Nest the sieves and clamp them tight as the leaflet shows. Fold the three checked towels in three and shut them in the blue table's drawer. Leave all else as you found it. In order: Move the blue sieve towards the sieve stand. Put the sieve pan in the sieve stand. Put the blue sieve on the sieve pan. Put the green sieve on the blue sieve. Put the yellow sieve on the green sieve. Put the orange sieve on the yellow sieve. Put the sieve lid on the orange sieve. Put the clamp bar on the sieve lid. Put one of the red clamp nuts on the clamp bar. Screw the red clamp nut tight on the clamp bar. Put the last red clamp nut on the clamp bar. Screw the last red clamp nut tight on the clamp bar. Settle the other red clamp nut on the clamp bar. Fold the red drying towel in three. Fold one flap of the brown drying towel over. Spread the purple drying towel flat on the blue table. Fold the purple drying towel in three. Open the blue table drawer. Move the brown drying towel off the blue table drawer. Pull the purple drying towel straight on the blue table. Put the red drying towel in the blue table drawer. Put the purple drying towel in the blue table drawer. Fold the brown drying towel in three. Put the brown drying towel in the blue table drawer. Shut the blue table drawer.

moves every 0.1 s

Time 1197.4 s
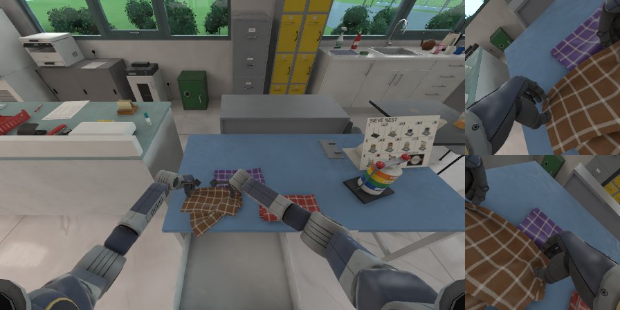C544 R500681371495600492491508599029t515525624i521569625m504569626r487569622l472571609e562616294 L449681372504600492490492401030t515475624i521431625m504431625r488431621l473429609e420623275 E500544

R501482498504501500500 L501481498504499499500
R500481498504501500500 L501481499504500500500
R500482499504500501500 L500482499503500500500
R501485499503500501500 L501485498503500500500
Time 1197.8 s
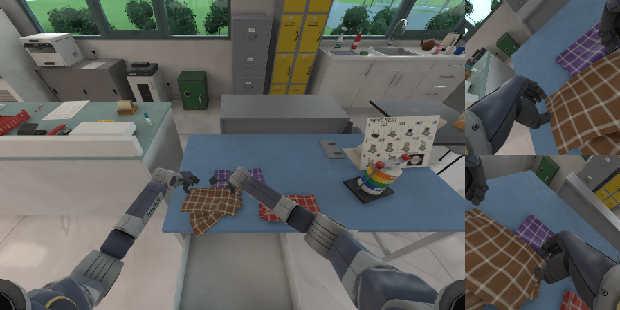C544 R500673372495600498491502600029t515525624i521569625m504569626r487570622l472572609e564617293 L449673372505600497491498400030t515476624i521430625m504431625r487430621l473428609e419624273 E500544

R501489499502500500500 L500489498
R500493498 L500493499501500500500
hold
R501499499 L501499499
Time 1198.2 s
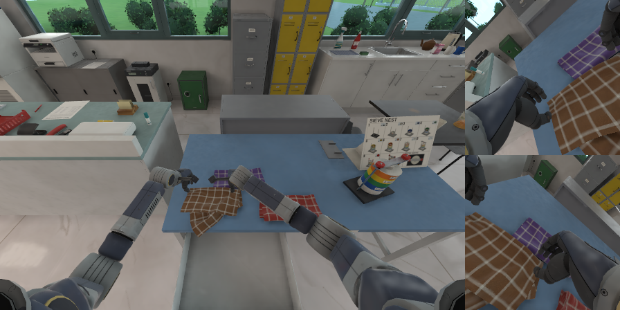C544 R500670371495600499491500600029t515525624i521569625m504569626r487570622l472572609e565617293 L449670372505600499491500400030t515476624i521430625m504431625r487430621l473428609e419624271 E500544

hold
hold
R503498502m500501500r500501500e502496504 L503498501
R507497505t500498500i500501500m500502500l500501500 L507497504t500501500i500499500m500499500r500499500l500499500
R514496511501501499500r500501500 L512496510501499500500
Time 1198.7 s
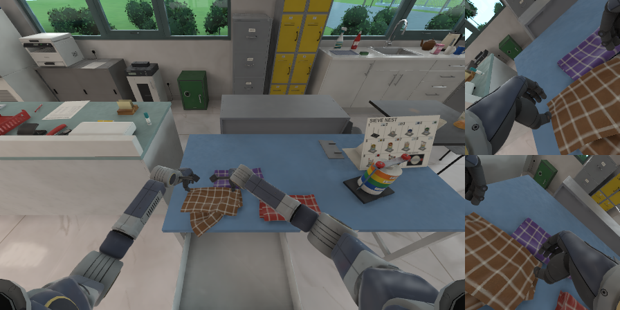C544 R502669373495600499491500600030t515524624i521569625m504570626r487570622l472572609e566616294 L450669373505600499491500400030t515476624i521430625m504431625r487430621l473428609e419624273 E500544

R520494517t500498500i500502500m500502500r500502500l500502500 L517494515501498501500t500502500i500498500m500498500r500498500l500498500
R525492521501501499500l500502500 L521492519501497501500l500498500
R528492524t501498500i500502500m500502500r500502500l500503500 L524492522501497501500t500503500i500498500m500497500r500498500l500497500
R529492525501501499500 L525492522501497501500l500498500e511484530
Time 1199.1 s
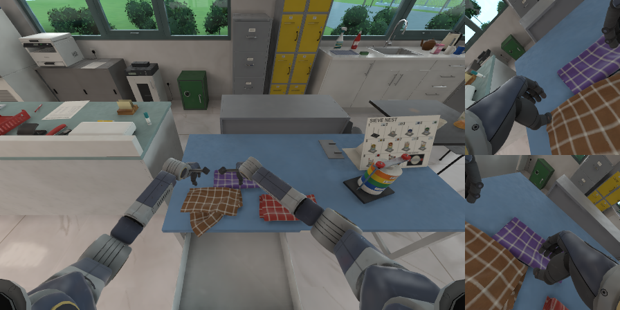C544 R510667380496600501493499600034t514522624i521571625m504572626r487572622l472574609e569613296 L457667380504600500494501400034t515477624i521428625m504429625r487428622l473426609e423620283 E500544

R529492524502501499500t500497500i500502500m500502500r500502500l500502500 L525491522502497501500t500503500i500498500m500498500r500498500l500498500
R529491524502501499500t500498500i500502500 L524491522502498501500r500498500
R529491525501502499500t500498500i500503500m500502500r500503500l500502500 L525491522501498501500t500502500i500498500m500498500r500497500l500498500
R529491525501502499500i500502500r500502500e501483513 L525491522501497501500r500498500
